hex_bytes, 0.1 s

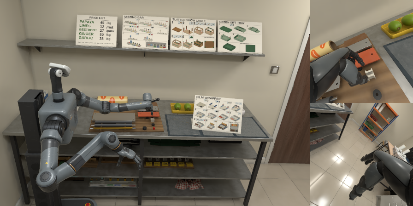R -99 945 1124, 0 100 -1, 100 0 8, 96, tips 17 -13 122, 29 106 123, 6 107 125, -18 107 121. L 27 1026 1934, 25 97 0, 21 -6 -98, 20, tips 17 -21 124, 26 -71 125, 6 -44 75, -13 -40 67. Base. Camera 1131, 2 43 90, 100 -6 0

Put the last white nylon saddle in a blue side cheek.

8008008008008008000008008008008008008008008008008008008008037F684D80F7FF7DACAA800800800800800800800800800800800800800800800
